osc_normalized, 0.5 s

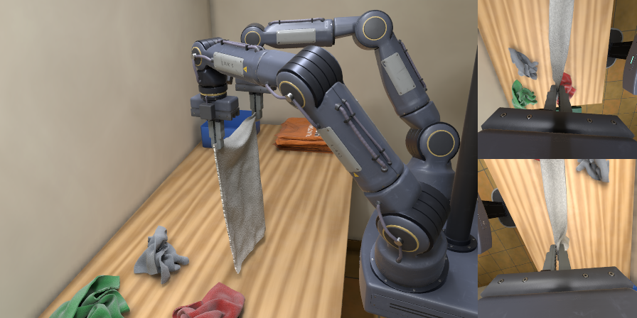R 539 -115 402, 0 0 -100, 100 0 0, 4. L 539 122 401, 0 0 -100, -100 0 0, 5. Base. Camera 21 974 809, 43 -80 -41, -89 -45 -5

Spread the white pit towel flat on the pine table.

[-0.003, -0.001, 0.001, 0.000, 0.000, 0.000, 0.89, -0.003, -0.001, 0.002, 0.000, 0.000, 0.000, 0.92, 0.284, -0.596, 0.043]
